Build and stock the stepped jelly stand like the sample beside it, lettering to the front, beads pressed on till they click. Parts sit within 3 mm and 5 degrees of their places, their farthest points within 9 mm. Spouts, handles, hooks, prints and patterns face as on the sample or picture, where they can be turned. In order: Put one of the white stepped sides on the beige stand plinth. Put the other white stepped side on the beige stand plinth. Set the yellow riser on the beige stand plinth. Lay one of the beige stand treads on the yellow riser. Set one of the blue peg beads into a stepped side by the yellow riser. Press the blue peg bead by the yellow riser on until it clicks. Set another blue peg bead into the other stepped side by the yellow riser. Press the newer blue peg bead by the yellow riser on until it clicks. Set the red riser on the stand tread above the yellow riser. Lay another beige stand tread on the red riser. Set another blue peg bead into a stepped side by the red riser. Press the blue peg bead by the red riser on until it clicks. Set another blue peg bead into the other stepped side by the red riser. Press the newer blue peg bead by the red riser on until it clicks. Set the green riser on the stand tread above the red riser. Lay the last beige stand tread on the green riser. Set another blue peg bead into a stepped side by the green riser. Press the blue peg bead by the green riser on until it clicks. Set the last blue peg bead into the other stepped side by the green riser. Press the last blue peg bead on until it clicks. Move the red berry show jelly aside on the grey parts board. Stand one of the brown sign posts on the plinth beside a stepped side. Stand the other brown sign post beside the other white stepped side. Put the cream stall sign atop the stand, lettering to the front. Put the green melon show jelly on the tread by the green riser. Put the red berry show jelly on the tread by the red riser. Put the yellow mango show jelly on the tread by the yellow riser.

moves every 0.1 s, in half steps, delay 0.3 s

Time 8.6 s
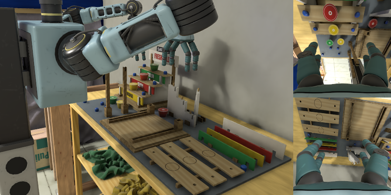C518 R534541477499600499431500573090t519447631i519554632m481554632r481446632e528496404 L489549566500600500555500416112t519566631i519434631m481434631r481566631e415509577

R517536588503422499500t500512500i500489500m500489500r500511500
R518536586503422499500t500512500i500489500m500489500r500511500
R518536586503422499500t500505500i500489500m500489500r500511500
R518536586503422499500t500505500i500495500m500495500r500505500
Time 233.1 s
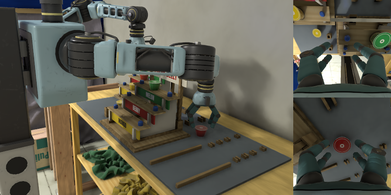C518 R561601487500600501600500504059t519462631i519538631m481538631r481462631e536528416 L491556531500600499554499416055t518535631i519464631m481464631r481536631e423499571

L490500509500500500500
hold
hold
hold
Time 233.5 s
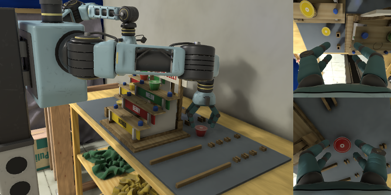C518 R561600487500600501600500504059t519462631i519538631m481538631r481462631e536528416 L484556539500600499554500416055t518535631i519464631m481464631r481536631e416501574

hold
hold
hold
L499500497
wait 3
R498512499t500505500i500495500m500495500r500505500
R498526499
R498536499t500505500i500495500m500495500r500505500
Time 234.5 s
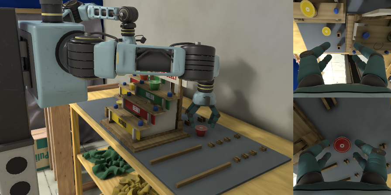C518 R561601487500600501600500504059t519462631i519538631m481538631r481462631e536528416 L484556538500600499554500416055t518535631i519464631m481464631r481536631e416501574

R498536499t500505500i500495500m500495500r500505500
R500524500t500505500i500495500m500495500r500505500
R498512499t500505500i500495500m500495500r500505500
Rt500505500i500495500m500495500r500505500 L498498499
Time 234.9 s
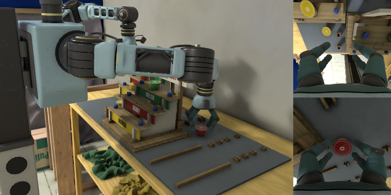C518 R561606487500600501600500504049t519468631i519533631m481533631r481467631e536530417 L484556538500600499554500416055t518535631i519464631m481464631r481536631e416501574

Rt500504500i500495500m500495500r500505500
Rt500504500i500495500m500495500r500505500
Rt500504500i500495500m500495500r500505500
Rt500504500i500495500m500495500r500505500
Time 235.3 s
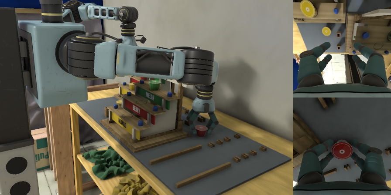C518 R561607487500600501600500504038t519474631i519527631m481527631r481472631e535531417 L484556538500600499554500416055t518535631i519464631m481464631r481536631e416501574

Rt500504500i500495500m500496500r500505500
Rt500504500i500495500m500496500r500505500
Rt500499500i500501500m500496500r500501500
Rt500502499i500495499m500496499r500504499
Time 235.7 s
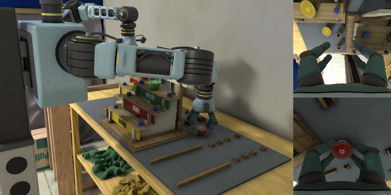C518 R561607487500600501600500504029t519478631i519523631m481522631r481478631e535531417 L484556538500600499554500416055t518535631i519464631m481464631r481536631e416501574

R498496499t500505498i500491497m500492497r500508497
R498482499t500504499i500493498m500496498r500506498
R498462499m500496499
R499430497i500495499
R497400497
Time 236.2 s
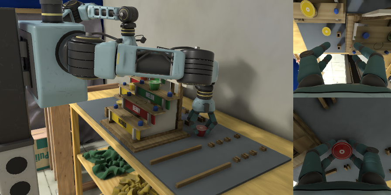C518 R561607487500600501600500504026t519479630i519521631m481520630r481479631e535531417 L484556538500600499554500416055t518535631i519464631m481464631r481536631e416501574

R497376497r500504499e500444489
R492362499m500495499r500505499
R491358496t500504499i500493498m500494498r500506498
R487356494i500492498m500493498r500507498
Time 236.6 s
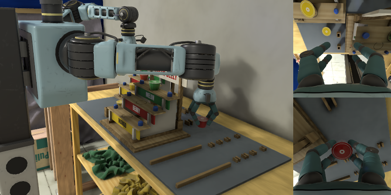C518 R561592487500600501600500504027t519479631i519521631m481521631r481479631e536525415 L484556538500600499554500416055t518535631i519464631m481464631r481536631e416501574

R483356493
R479356493
R470358489497510501500
R461364485497518501500
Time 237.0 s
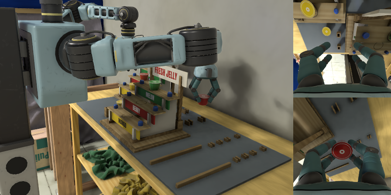C518 R559568486501600501600499504026t519479630i519521631m481520631r481479630e535515413 L484556538500600499554500416055t518535631i519464631m481464631r481536631e416501574

R446384479497528501500e485448489
R432410475500532500500
R415448470500536500500
R398484469499540502500
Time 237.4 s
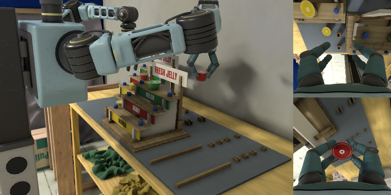C518 R553545484501600501600499496026t519479630i519521631m481520631r481479630e533506411 L484556538500600499554500416055t518535631i519464631m481464631r481536631e416501574

R381512477499546502500
R371526492499552502500
R366532519501556503500e496484515
R369536542501556503500e495478546
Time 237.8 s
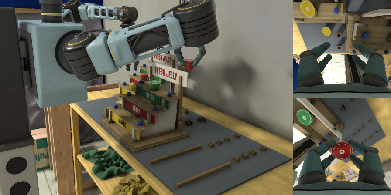C518 R538540480501600501596499473026t519479630i519521631m481520631r481479630e531502405 L484556538500600499554499416055t518535631i519464631m481464631r481536631e416501574

R377542563501556503500e493476573
R389554572501556503500
R406578566501552503500
R426600555501548503500
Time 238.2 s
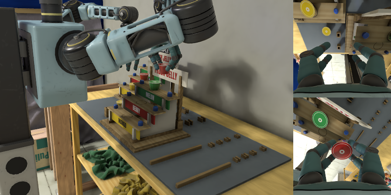C518 R516545485502600501583499444026t519479630i519521631m481520631r481479630e531499410 L484556538500600499554500416055t518535631i519464631m481464631r481536631e416501574

R447616536502542501500
R467618521502536501500
R483598510502524501500
R490572502502514501500
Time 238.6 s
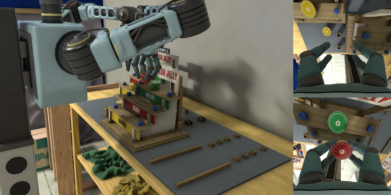C518 R503561495501600500563499423026t519479630i519521631m481520631r481479630e530500424 L484556539500600499554499416055t518535631i519464631m481464631r481536631e416501574

R496540498
R497518497
Ri500494498m500495499r500505499
Rt500503499i500495498m500497499r500504499
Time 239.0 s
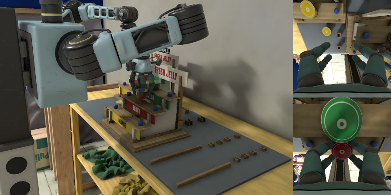C518 R501575497501600500554500416026t519479630i519521631m481520631r481479630e531505428 L484556539500600499554499416055t518535631i519464631m481464631r481536631e416501574

hold
hold
Ri500495499m500496499
hold
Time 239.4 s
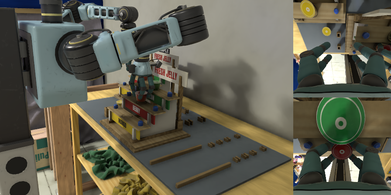C518 R501575497501600501554500416026t519479630i519521631m481520631r481479631e531506428 L484556539500600499554499416055t518535631i519464631m481464631r481536631e416501574

hold
R498504499
R498510499
R498514499e500502504
R499514497e499498502
Re499498502
hold
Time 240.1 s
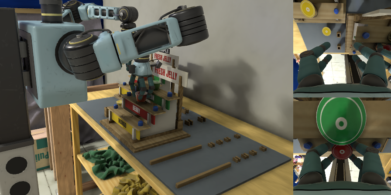C518 R500576497501600501554500416026t519479630i519522631m481520631r481479631e531506428 L484556539500600499554499416055t518535631i519464631m481464631r481536631e416501574

hold
Rt500501500i500497499m500498499r500502499 L497512503t500503500i500498500m500498500r500502500
R501498498t500501500i500499500m500499500r500499500 L493526512500502500500
Rt500498500i500502500m500502500r500498500 L486554527500508500500i500498500
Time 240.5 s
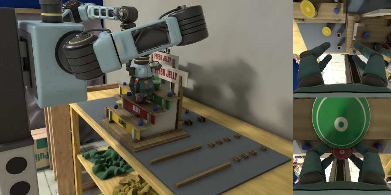C518 R501578497501600501554500416026t519479630i519522631m481520631r481479631e531506428 L484556539500600499554499416055t518535631i519464631m481464631r481536631e416501574

R498498499t500496500i500505500m500505500r500496500 L481576540500512500500
Rt500489500i500512500m500512500r500489500 L474598550500518500500r500501500e469542517
R498498499t500486500i500513500m500514500r500487500 L472610555500522500500
Rt500490500i500510500m500511500 L470616559503524499500
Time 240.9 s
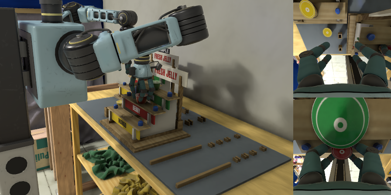C518 R501578497501600501554500416030t519477630i519523631m481522631r481477631e531506428 L483564542500600499551499414059t518538631i519463631m481463631r481537631e414505576

R499496497i500505500r500494500 L471618557503526499500
R499486497 L473612552503522499500
R499468497 L476602546500518500500
R503438493 L484580532501512498500
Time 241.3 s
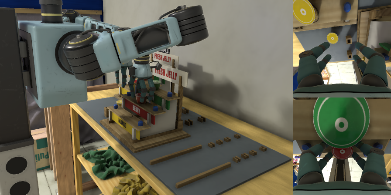C518 R501577497501600501554500416054t519465631i519535631m481534631r481465631e531506428 L478583553500600499539500408059t518538631i519463631m481463631r481538631e408513579

R513414486 L489558519
R529402467 L495532507
R547408446
R569426425499500502500
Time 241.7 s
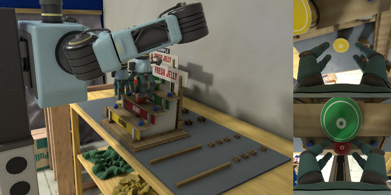C518 R501569496501600501554500416054t519465631i519535631m481535631r481465631e530502426 L475599559500600499530499405059t518538631i519463631m481463631r481538631e405520580

R584446410e503502392
R595466400e500514384
R597482396e494522387
R594496399
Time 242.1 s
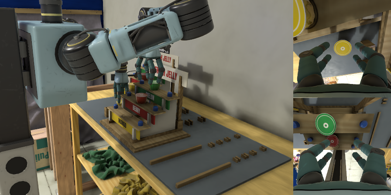C518 R511555486500600501554501416054t519464631i519535631m481535631r481465631e531500411 L475601560500600499530499405059t518538631i519463631m481463631r481538631e405520580

R585506408
R565516430
R543522455
R521518476
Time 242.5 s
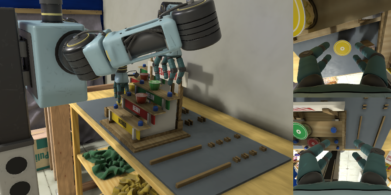C518 R528553469500600501554501416054t519464631i519535631m481535631r481465631e530505392 L475601559500600500530500405059t518538631i519463631m481463631r481538631e405520580

hold
R500502496498500499500
hold
R498500499
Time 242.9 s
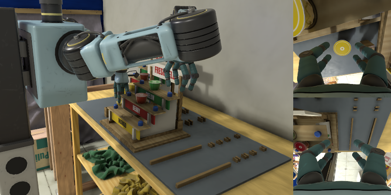C518 R533556463500600501554501416054t519464631i519535631m481535631r481465631e529508387 L475601560500600500530500405059t518538631i519463631m481463631r481538631e405520580

L499500497t500495500i500505500m500505500r500495500
L499512497500502500500
L499524497t500495500
L499534497t500495500i500505500m500505500r500495500
L499534497t500495500i500505500m500505500r500495500
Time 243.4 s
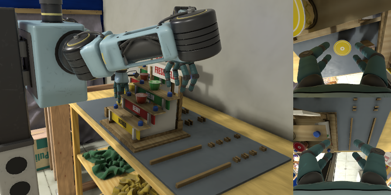C518 R533556463500600500554500416054t519464631i519535631m481535631r481465631e529508387 L475601559500600500530500405056t518536631i519464631m481464632r481536631e405520580

L499524497502500501500t500495500i500505500m500505500r500495500
Lt500495500i500506500m500506500r500495500
Lt500495500i500506500m500506500r500495500
Lt500495500i500506500m500506500r500495500
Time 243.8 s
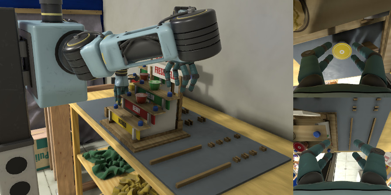C518 R533556463500600500554500416054t519464631i519535631m481535631r481465631e529508387 L475606559500600500530500404044t518530631i519470631m481470632r481531631e407522580

Lt500495500i500506500m500506500r500494500
Lt500495500i500506500m500506500r500494500
Lt500495500i500506500m500506500r500494500
Lt500499500i500503499m500503499r500498499
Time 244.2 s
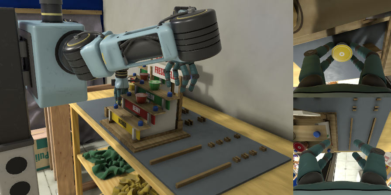C518 R533556463500600500554500416054t519464631i519535631m481535631r481465631e529508387 L475607559499600500530501404032t518524631i519476631m481476632r481525631e408522580

Lt500496498i500508497m500508497r500493497
L498498499t500495498i500510496m500510496r500491497
L498486499i500509497m500509497e503490499
L499468497
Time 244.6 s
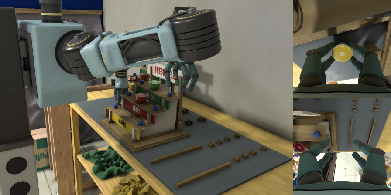C518 R533556463500600500554500416054t519464631i519535631m481535631r481465631e529508387 L475607559499600500530501404028t518522631i519479632m481479632r481523631e408522580

L499440493500498500500i500507498m500507498
L495416487500496500500
L490396472500494500500
L486390452500492500500
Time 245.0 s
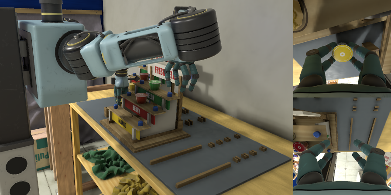C518 R533556463500600500554500416054t519464631i519535631m481535631r481465631e529508387 L475603559499600500530501405025t518521631i519480631m481480631r481522631e407520580

L479402428500490500500
L473422406499490502500e507466494
L469450389499490502500e522468494
L470470378499490502500e543468490
